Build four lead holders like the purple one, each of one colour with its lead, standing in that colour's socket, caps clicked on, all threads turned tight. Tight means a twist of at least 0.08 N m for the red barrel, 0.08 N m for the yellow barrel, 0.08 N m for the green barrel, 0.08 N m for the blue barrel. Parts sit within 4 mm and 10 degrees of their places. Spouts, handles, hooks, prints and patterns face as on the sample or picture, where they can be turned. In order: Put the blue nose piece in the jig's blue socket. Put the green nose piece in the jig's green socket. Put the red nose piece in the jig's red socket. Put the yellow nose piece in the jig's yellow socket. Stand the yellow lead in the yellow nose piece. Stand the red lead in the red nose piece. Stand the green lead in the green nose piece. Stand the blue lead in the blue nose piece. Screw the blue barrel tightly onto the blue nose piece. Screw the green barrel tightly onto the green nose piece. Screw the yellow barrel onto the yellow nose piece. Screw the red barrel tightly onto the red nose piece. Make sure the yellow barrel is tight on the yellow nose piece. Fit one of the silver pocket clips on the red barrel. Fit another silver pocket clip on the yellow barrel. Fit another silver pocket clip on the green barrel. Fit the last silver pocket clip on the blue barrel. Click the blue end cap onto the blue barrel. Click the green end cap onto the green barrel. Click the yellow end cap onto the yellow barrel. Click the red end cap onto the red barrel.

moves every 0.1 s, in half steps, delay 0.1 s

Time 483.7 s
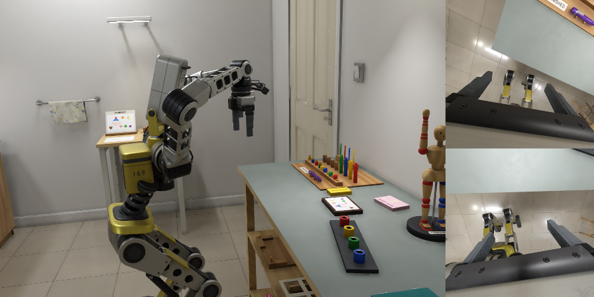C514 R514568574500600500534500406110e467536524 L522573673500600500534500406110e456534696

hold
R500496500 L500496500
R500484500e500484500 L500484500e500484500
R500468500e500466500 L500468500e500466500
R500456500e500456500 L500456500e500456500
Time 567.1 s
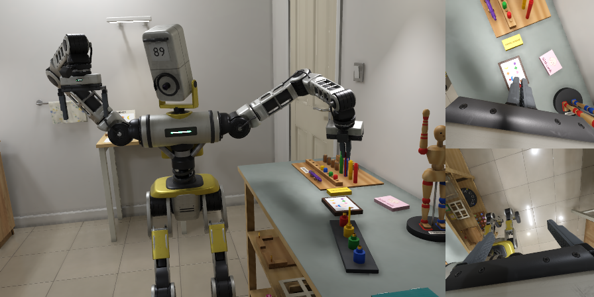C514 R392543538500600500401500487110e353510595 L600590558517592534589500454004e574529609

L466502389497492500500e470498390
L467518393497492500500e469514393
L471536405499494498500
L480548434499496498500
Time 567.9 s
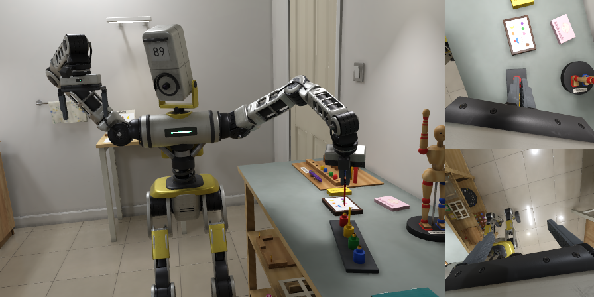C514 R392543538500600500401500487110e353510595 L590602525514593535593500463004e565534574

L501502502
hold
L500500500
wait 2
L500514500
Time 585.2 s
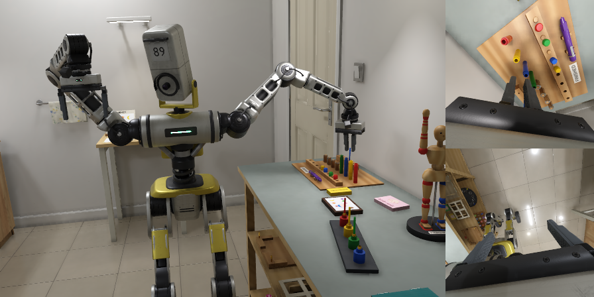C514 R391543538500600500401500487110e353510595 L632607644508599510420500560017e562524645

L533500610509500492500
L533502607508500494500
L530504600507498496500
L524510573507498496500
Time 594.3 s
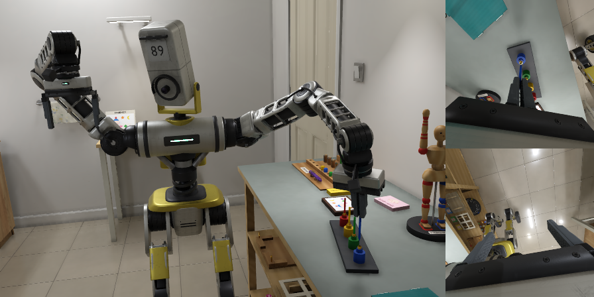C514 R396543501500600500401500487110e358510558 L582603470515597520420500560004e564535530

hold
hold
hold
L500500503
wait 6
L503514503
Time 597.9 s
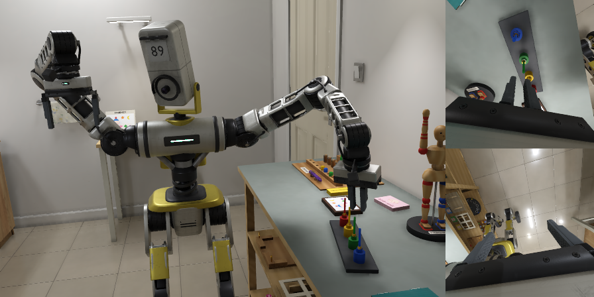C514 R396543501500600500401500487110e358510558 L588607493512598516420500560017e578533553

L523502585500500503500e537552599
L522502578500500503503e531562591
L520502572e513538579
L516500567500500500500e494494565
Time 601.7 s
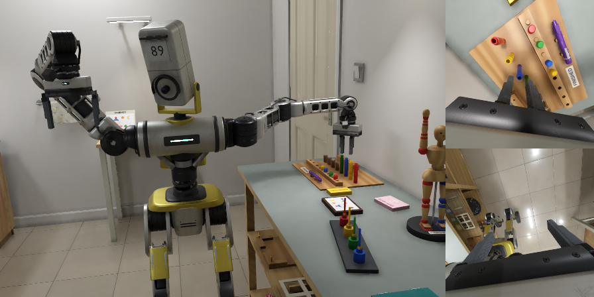C514 R396543501500600500401500487110e358510558 L628612644500600500421500561026e556560638

L503546500
L502548499
L499540498
L500530500
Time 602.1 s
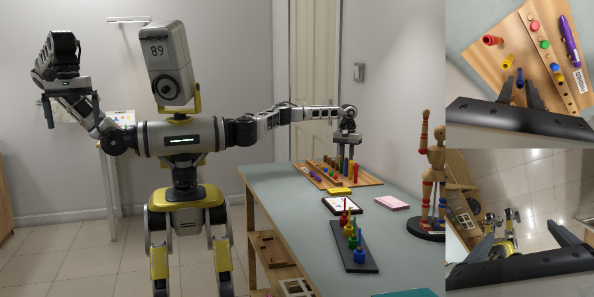C514 R396543501500600500401500487110e358510558 L628622644500600500421500561026e557564638

L500516500
hold
hold
L500498500500500500483
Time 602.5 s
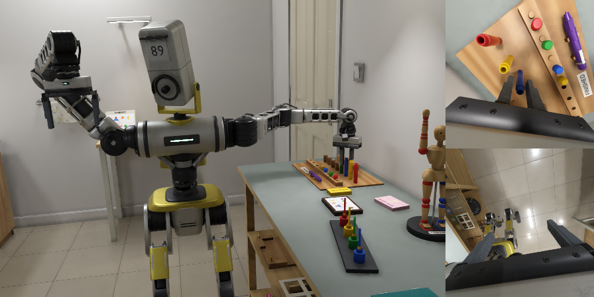C514 R396543501500600500401500487110e358510558 L628625644500600500421500561026e557566638

hold
hold
L500500500
L500500500500500500493
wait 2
L500478500
L499452498e503482500
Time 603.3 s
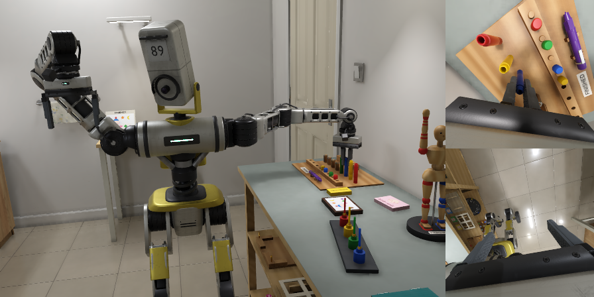C514 R396543501500600500401500487110e358510558 L628624644500600500421500561015e557566638

L497424490500502500500e497468500
L494408477500504500500e494460499
L487412449498504501500e490458500
L480428426498504501500
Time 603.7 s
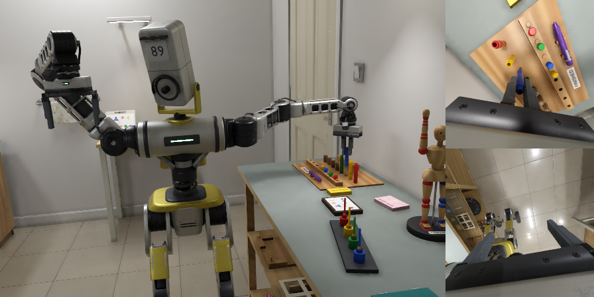C514 R396543501500600500401500487110e358510558 L628610641500600500422500562015e556560638

L475456407501506502500
L471480395500506500500
L470492390498504501500
L471494389498504501500e506498495
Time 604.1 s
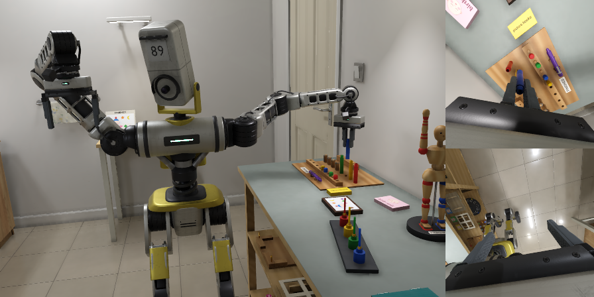C514 R396543501500600500401500487110e358510558 L623599622500600501424500565015e553553638

L471496389498504501500e515500490
L471496389498504501500e521498485
L472494391498504501500e529494479
L472494391500504500500e535496474
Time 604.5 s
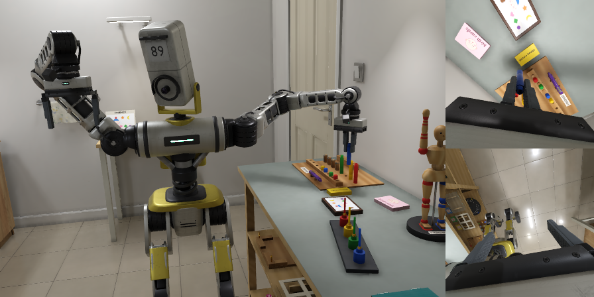C514 R396543501500600500401500487110e358510558 L616597598500600500426500567015e556552636

L470494390500504500500
L470496390498504501500
L472496391498504501500
L472494391497504500500e549500449
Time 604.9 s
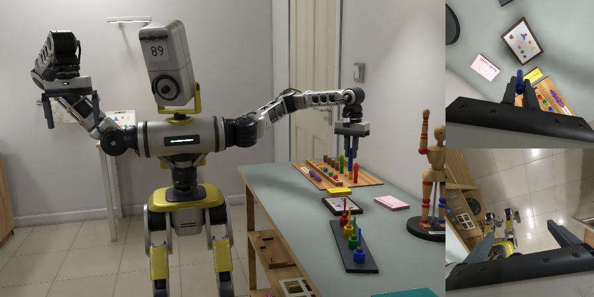C514 R396543501500600500401500487110e358510558 L610596574500600501428499569015e564550629

L471494389499504498500e553506441
L470494390500504500500e555512432
L471494392500506500500
L472494391
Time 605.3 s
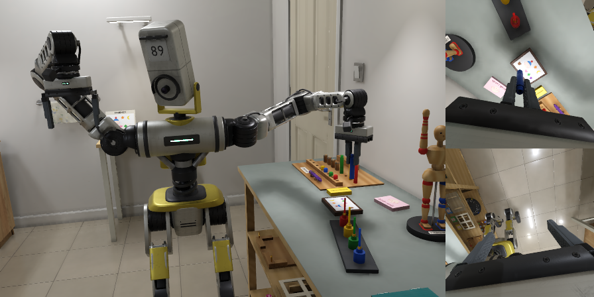C514 R396543501500600500401500487110e358510558 L603595550500600500430500572015e576551616

L472494391498504501500
L471496389498504501500
L470496390500504500500
L471496395500504500500
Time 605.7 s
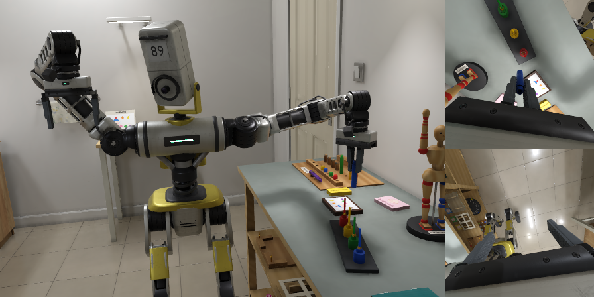C514 R396543501500600500401500487110e358510558 L597594526499600500433500574015e587558595

L479496414e512556395
Re497498500 L484498436499502498500e500520428
Re499502498 L484496446499504498500e498498447
L484496443e497498446
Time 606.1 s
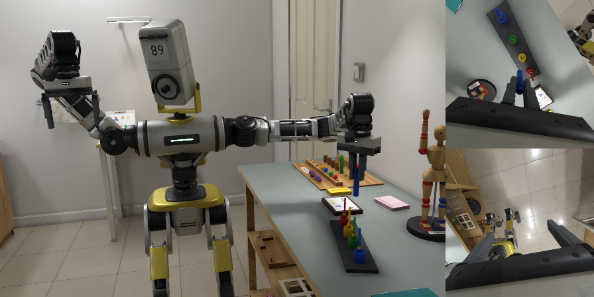C514 R396543501500600500401500487110e358510558 L592593508499600500434499575015e590568573

Re500502500 L480496426500504500500e489496426
Re500502500 L475496404500504500500e481492407
Re500502500 L471496392e473482401
L471498395500504500500e465474407
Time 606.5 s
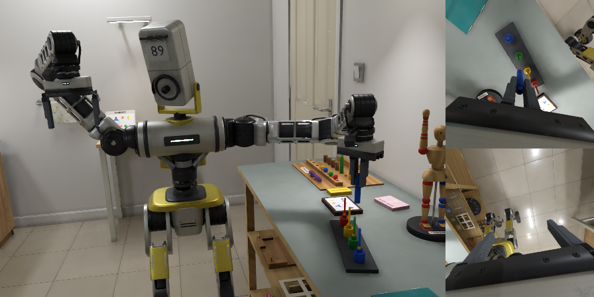C514 R396543501500600500401500487110e358510558 L588592491499600500436499577015e587567557

L477500415e468470433
L483506439497502500500e476476455
L491508464497502500500e485492476
L495510481e493498488
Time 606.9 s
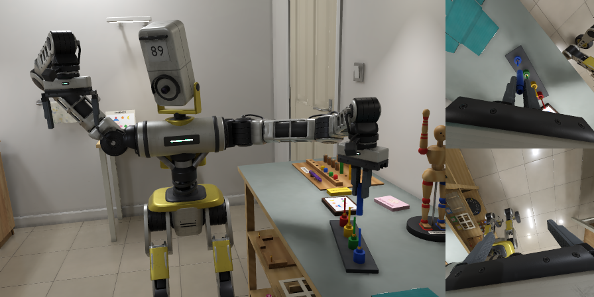C514 R396543501500600500401500487110e358510558 L582592473500600501438499578015e581561540

L499506493
hold
hold
hold
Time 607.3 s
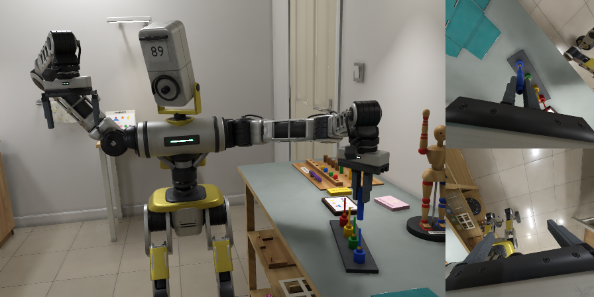C514 R396543501500600500401500487110e358510558 L582593470500600500438500579015e580561539

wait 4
L501518504
L502532506
L504538507
L502534506
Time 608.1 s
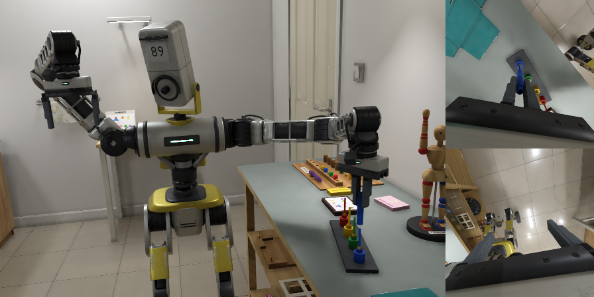C514 R396543501500600500401500487110e358510558 L582598471500600500438500579015e580563540

L501532502
L500532500
L502538499
L502542499
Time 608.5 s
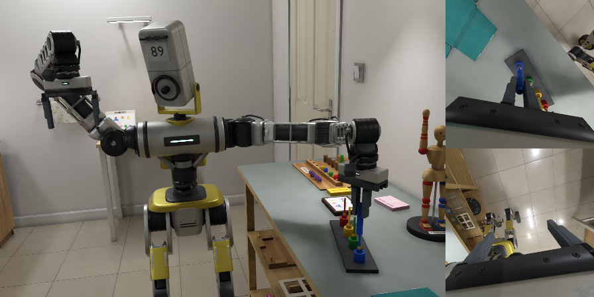C514 R396543501500600500401500487110e358510558 L582605472500600500438500579015e582565542

L500538500
L500530500
L500522500
L502516499
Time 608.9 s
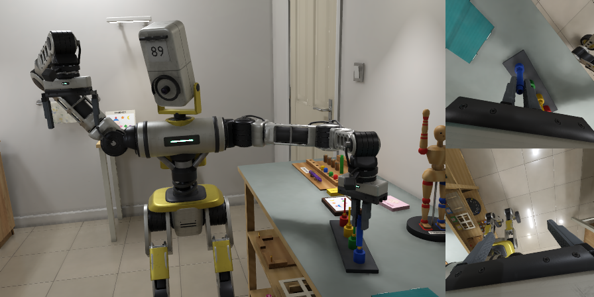C514 R396543501500600500401500487110e358510558 L583613472500600500438500579015e582568543

L500508500
L500504500500502500500
hold
hold
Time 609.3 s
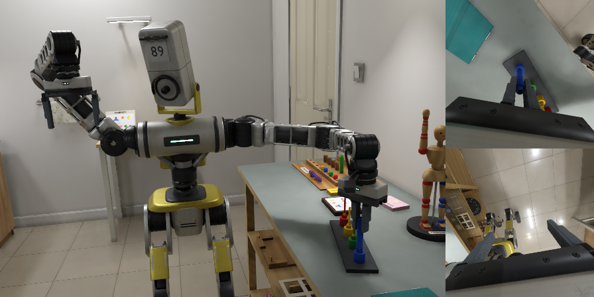C514 R396543501500600500401500487110e358510558 L583614472500600500439500579015e582569543

L499504498500528500500
L499504498500560500500
L500504500500586500500
L500504500500602500500
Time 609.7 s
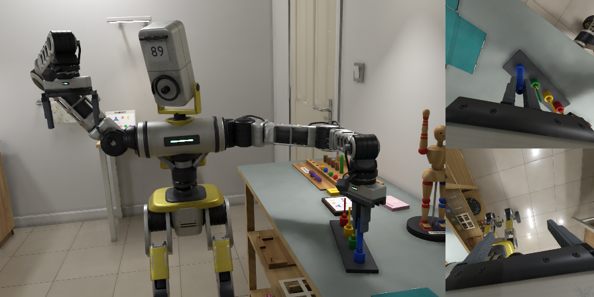C514 R396543501500600500401500487110e358510558 L583614471500600500464500593015e582569543

L500504500500610500500
L500504500500612500500
L500504500500614500500
L500504500500614500500
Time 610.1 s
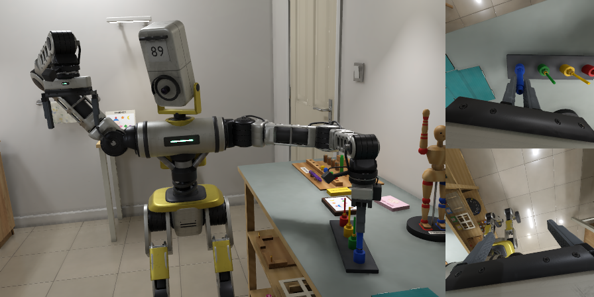C514 R396543501500600500401500487110e358510558 L583614472500600500543500590015e582569543

L500504500500612500500
L500504500500612500500
L500504500500614500500e502494499
L500504500500614500500
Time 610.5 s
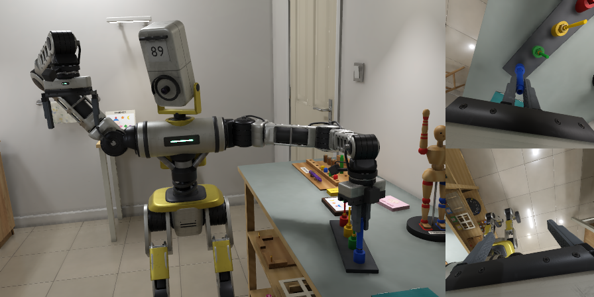C514 R396543501500600500401500487110e358510558 L583614472500600500596500529015e582569543

L500504500501612502500
L500504500501612502500
L500504500500614500500
L500504500500614500500
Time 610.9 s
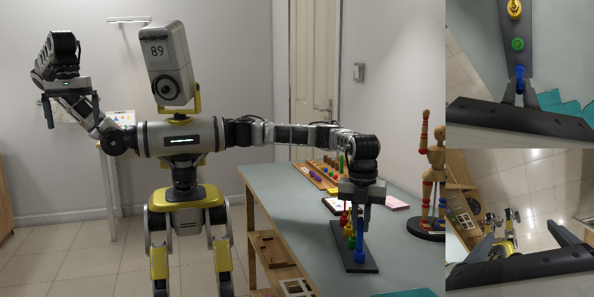C514 R396543501500600500401500487110e358510558 L583614471500600500586500448015e582568543

L500504500500612500500
L500504500500612500500
L500504500500614500500
L500504500500614500500
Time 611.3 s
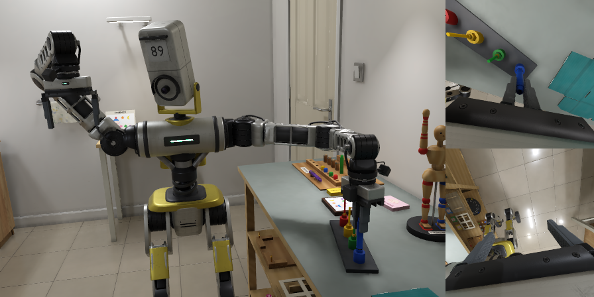C514 R396543501500600500401500487110e358510558 L583614472500600500519500402015e582569543

L500504500501612502500
L500504500501612502500e502494499
L500504500500614500500
L500504500500610500500
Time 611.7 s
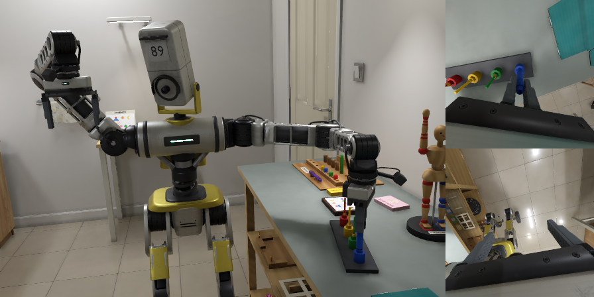C514 R396543501500600500401500487110e358510558 L583614472500600500440500420015e582568543

L500504500500596500500
L500504500500574500511
L500504500500542500500
L500504500500516500500
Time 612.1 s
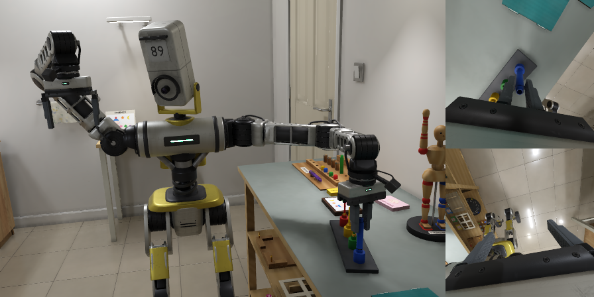C514 R396543501500600500401500487110e358510558 L583614472500600500405500470026e582568543

L500500500
L500498500500494500500
L500498500500460500500
L499500498500422500500
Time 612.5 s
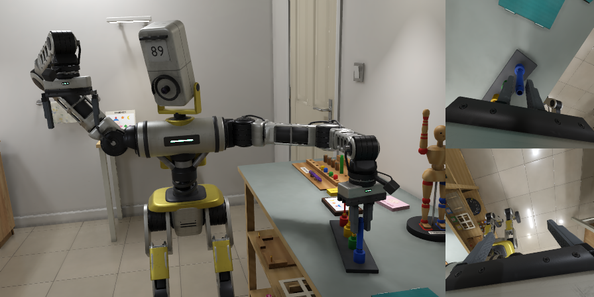C514 R396543501500600500401500487110e358510558 L583615472500600500405500468026e582568543

L500500500500400500500
L500500500500392500500
L500500500500388500500
L500500500500388500500e501496502
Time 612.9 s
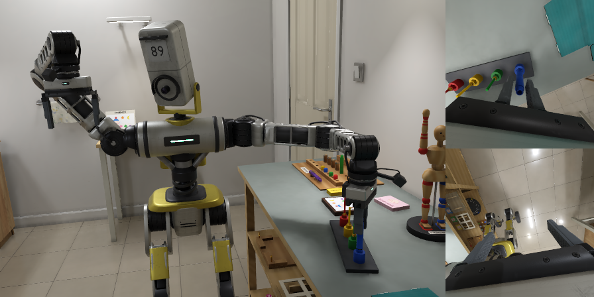C514 R396543501500600500401500487110e358510558 L583615471500600500452500412026e582569543

L500500500500388500500
L500500500500388500500
L500500500500390500500
L500500500500390500500
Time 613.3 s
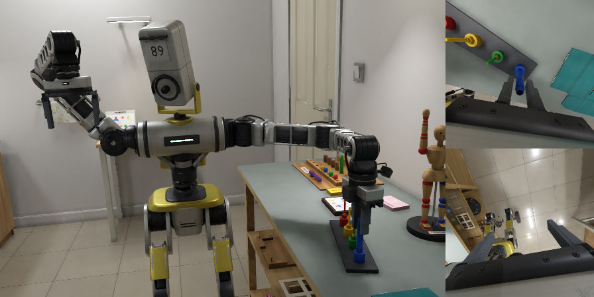C514 R396543501500600500401500487110e358510558 L583615472500600500533500406026e582568543

L500500500500388500500
L500500500500388500500
L500500500499388498500
L500500500499388498500e503496503
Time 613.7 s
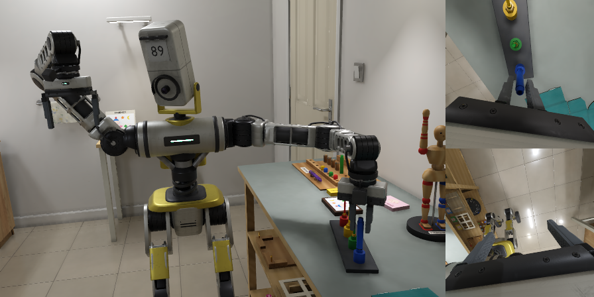C514 R396543501500600500401500487110e358510558 L583614471500600500592500461026e582569543

L500500500500388500500
L500500500500390500500
L500500500500390500500
L500500500500388500500
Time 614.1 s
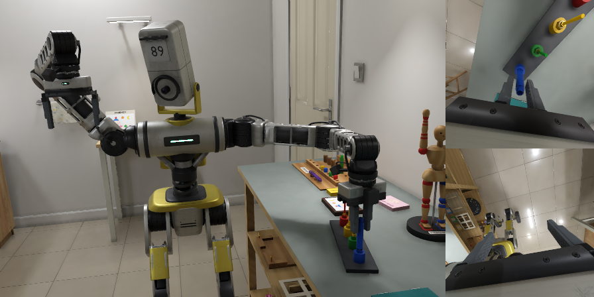C514 R396543501500600500401500487110e358510558 L583614472500600500591500542026e582569543

L500500500500388500500
L500500500500388500500
L500500500500388500500
L500502500500388500500
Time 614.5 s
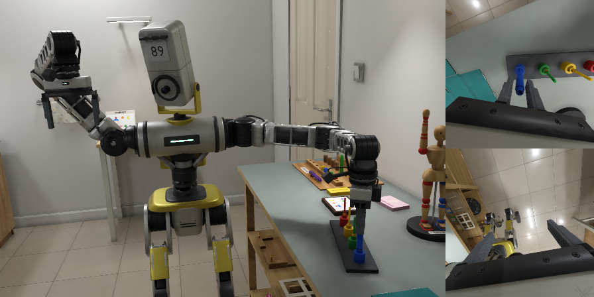C514 R396543501500600500401500487110e358510558 L583614472500600500530500596026e582569543

L500500500500390500500e502492499
L500500500500390500500
L500498500500394500500
L500500500500406500500
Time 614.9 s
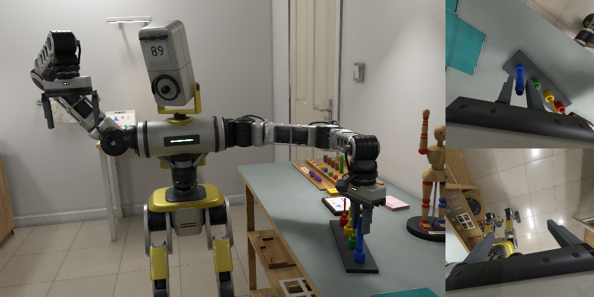C514 R396543501500600500401500487110e358510558 L583614471500600500450500587026e582569543

L500500500500442500500
hold
hold
L500500500500500500500
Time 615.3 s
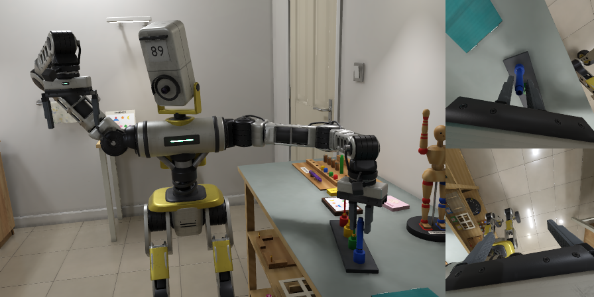C514 R396543501500600500401500487110e358510558 L583614472500600500423500564026e582569543

hold
L500500500500500500483
hold
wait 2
L500500500500508500500
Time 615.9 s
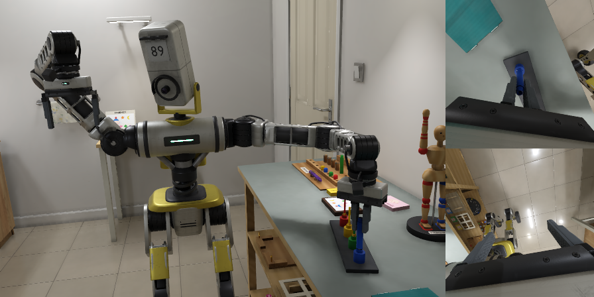C514 R396543501500600500401500487110e358510558 L583614472500600500423500564015e582569543

L500500500500540500494
L500502500500578500500
L500502500500600500500
L500500500500608500500
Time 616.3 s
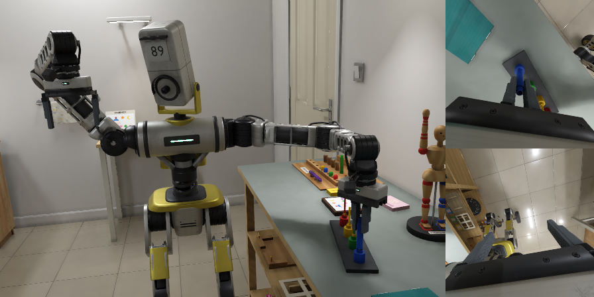C514 R396543501500600500401500487110e358510558 L583614471500600500445500584015e582569543

L500500500500610500500
L500500500500612500500
L500500500500612500500
L500502500500612500500
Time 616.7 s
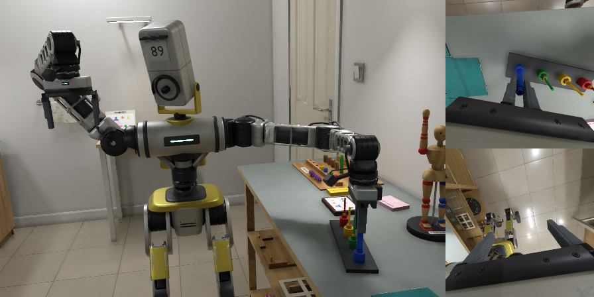C514 R396543501500600500401500487110e358510558 L583614472500600500524500597014e582569543

L500500500500612500500
L499500498500612500500
L499500498500610500500
L499500498500610500500e501492502
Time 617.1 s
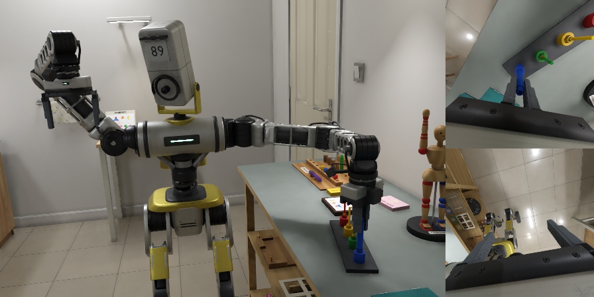C514 R396543501500600500401500487110e358510558 L583615472500600500588500547014e582569543

L500502500498612501500
L500502500498612501500
L499500498498612501500
L499500498501612502500
